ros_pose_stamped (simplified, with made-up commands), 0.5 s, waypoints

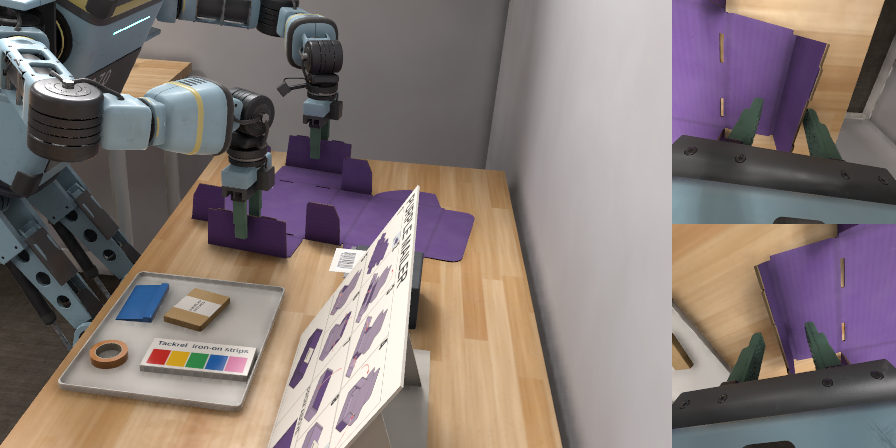R 478 -259 55, 1 -1 -100, 13 99 0, 50. L 526 145 54, -1 0 -100, 12 99 0, 50. Base. Camera 815 -1403 656, -14 88 -45, 98 18 4
right_pose: {position: {x: 0.4781, y: -0.2588, z: 0.0545}, orientation: {x: 0.064, y: 0.998, z: -0.003, w: 0.003}}
right_gripper: {position: 0.0499}
left_pose: {position: {x: 0.5264, y: 0.1447, z: 0.0545}, orientation: {x: -0.058, y: -0.998, z: 0.002, w: 0.003}}
left_gripper: {position: 0.0502}
base: {forward: 0.0000, left: 0.0000, turn_left: 0.000}

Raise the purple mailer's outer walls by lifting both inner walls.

right_pose: {position: {x: 0.4773, y: -0.2591, z: 0.1084}, orientation: {x: 0.064, y: 0.998, z: -0.002, w: 0.004}}
left_pose: {position: {x: 0.5266, y: 0.1447, z: 0.1080}, orientation: {x: -0.058, y: -0.998, z: 0.002, w: 0.002}}
base: {forward: 0.0000, left: 0.0001, turn_left: 0.000}
